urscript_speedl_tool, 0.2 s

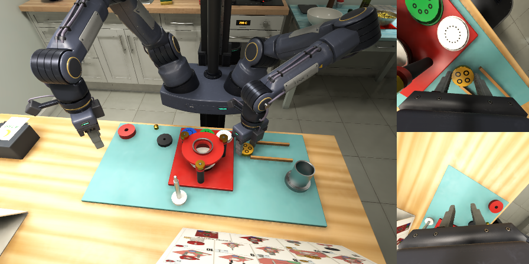R -295 452 402, 0 100 0, -48 0 88, 37. L 150 598 478, 0 100 0, 84 0 55, 53. Base. Camera 1495, -2 73 68, 100 3 0

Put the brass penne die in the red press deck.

speedl(in_tool([0.000, 0.000, 0.000, 0.00, 0.00, 0.00]), a=5) # right
rq_move(169) # right
speedl(in_tool([0.003, -0.012, -0.152, 0.00, 0.00, -0.25]), a=5) # left
rq_move(162) # left
set_base([0.000, 0.000, 0.00])
